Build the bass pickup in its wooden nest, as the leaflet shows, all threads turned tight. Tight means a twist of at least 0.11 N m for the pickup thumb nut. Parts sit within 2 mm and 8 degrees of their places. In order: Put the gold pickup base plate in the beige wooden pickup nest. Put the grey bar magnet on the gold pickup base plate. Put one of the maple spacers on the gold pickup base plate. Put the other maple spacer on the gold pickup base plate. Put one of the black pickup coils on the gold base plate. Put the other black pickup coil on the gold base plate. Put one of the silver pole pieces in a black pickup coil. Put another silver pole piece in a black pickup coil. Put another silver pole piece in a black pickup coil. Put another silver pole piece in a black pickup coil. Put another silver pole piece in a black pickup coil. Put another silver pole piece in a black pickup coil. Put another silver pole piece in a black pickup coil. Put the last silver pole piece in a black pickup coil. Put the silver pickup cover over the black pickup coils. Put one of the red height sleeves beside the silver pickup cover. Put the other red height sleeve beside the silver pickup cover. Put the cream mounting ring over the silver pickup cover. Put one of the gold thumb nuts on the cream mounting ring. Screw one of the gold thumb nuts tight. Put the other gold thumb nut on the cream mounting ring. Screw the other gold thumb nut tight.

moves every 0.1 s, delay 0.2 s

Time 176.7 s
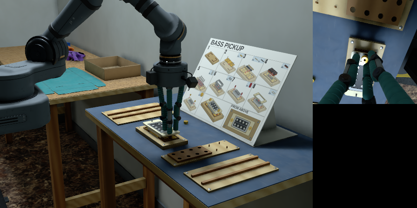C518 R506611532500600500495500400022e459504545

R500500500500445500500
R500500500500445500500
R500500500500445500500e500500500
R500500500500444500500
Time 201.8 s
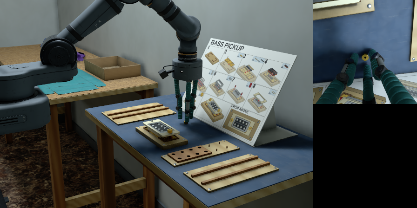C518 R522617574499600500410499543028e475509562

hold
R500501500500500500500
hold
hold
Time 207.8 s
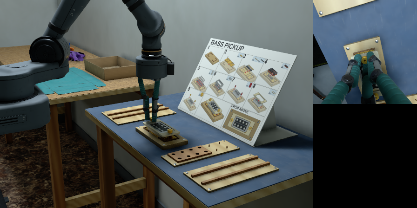C518 R492611557499600501563499578015e452495556

R501499500500554500500
R501499500499555500500
R500500500499554500500
R500500500500554499500
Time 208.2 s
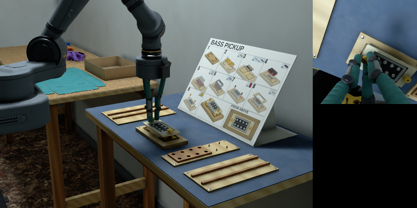C518 R492611557500600501600500506015e451496557

R500499500500555500500
R500499500500555500500
R500500500500555500500
R500500500500551500500
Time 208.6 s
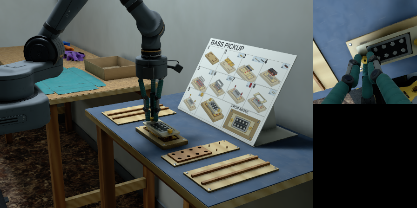C518 R492611557500600501572501430015e449497558

R500499500500532500500
R500499500500511500500
hold
hold
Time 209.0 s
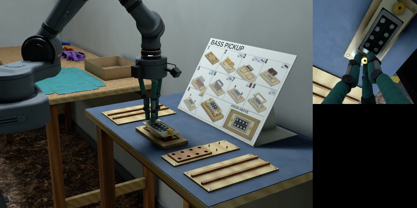C518 R492611557500600501520500402015e449498559

hold
R500499500500500500507
hold
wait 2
R500501500500496500500
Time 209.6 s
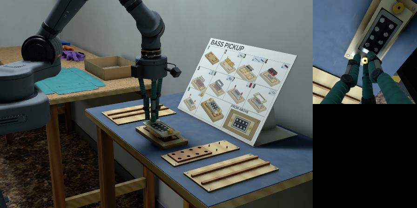C518 R493611557500600501520500402020e448497559

R500501500500475500500
R500500500500453500500
R500500500499444500500
R500500500499442500500
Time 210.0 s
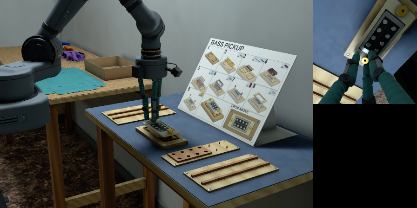C518 R493611557500600501527500404022e449497559

R500500500500441500500
R500499500500441500500
R500500500500441500500
R500500500500442500500
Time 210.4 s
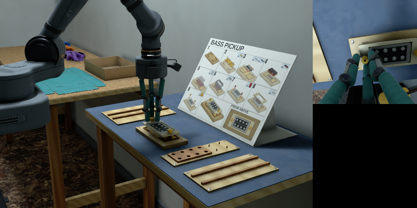C518 R493611557500600500594500467022e450496558

R500500500500442500500
R500500500500442500500
R500500500500441500500
R500500500500441500500
